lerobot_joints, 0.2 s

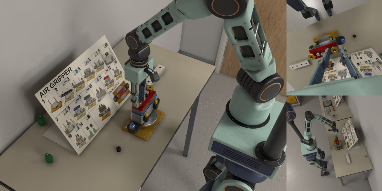R joints -53 25 -45 123 27 42 173, 411 93 187, 0 0 -100, 6 100 0, 33. Torso joints 436. Base. Camera -3 801 1054, 34 -61 -72, -87 -50 1
{"j1.pos": -52.7, "j2.pos": 25.0, "j3.pos": -45.5, "j4.pos": 123.0, "j5.pos": 26.9, "j6.pos": 41.9, "j7.pos": 172.8, "grip.pos": 24, "t1.pos": 435.6, "forward.pos": 0.0, "left.pos": 0.0, "turn_left.pos": 0.0}

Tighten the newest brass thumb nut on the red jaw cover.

{"j1.pos": -54.3, "j2.pos": 25.7, "j3.pos": -47.5, "j4.pos": 123.0, "j5.pos": 28.4, "j6.pos": 42.5, "j7.pos": 171.3, "grip.pos": 29, "t1.pos": 435.4, "forward.pos": 0.0, "left.pos": 0.0, "turn_left.pos": 0.0}
